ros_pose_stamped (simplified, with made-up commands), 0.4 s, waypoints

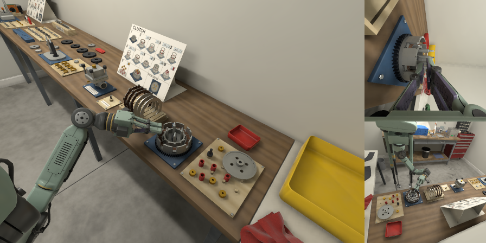R 640 153 82, 79 -58 -20, 16 -12 98, 6. Base. Camera 378 -246 547, 52 54 -66, 76 -64 8
pose: {position: {x: 0.6399, y: 0.1527, z: 0.0817}, orientation: {x: 0.693, y: 0.348, z: 0.286, w: 0.563}}
gripper: {position: 0.0055}
base: {forward: 0.0000, left: 0.0000, turn_left: 0.000}

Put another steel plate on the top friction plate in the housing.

pose: {position: {x: 0.6252, y: 0.1634, z: 0.1173}, orientation: {x: 0.693, y: 0.348, z: 0.286, w: 0.562}}
gripper: {position: 0.0078}
base: {forward: 0.0001, left: 0.0000, turn_left: 0.000}
